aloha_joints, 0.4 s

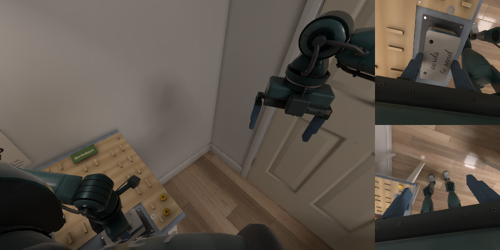R joints 97 25 -86 93 -84 97 -111, 463 -74 335, 0 0 -100, 0 -100 0, 110. L joints 21 76 -71 141 -139 73 41, 197 264 76, 0 0 -100, -49 -87 0, 57. Torso joints 500. Base. Head 20 43. Camera 107 29 628, 69 25 -68, 34 -94 0
[0.361, 1.327, -1.242, 2.467, -2.427, 1.277, 0.716, 0.52, 1.687, 0.442, -1.494, 1.629, -1.457, 1.691, -1.943, 1.00, 0.500, 0.000, 0.000, 0.000, 0.352, 0.751]

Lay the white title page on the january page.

[0.337, 1.297, -1.258, 2.418, -2.466, 1.253, 0.712, 0.45, 1.688, 0.443, -1.494, 1.630, -1.457, 1.691, -1.943, 1.00, 0.500, 0.000, 0.000, 0.000, 0.349, 0.750]
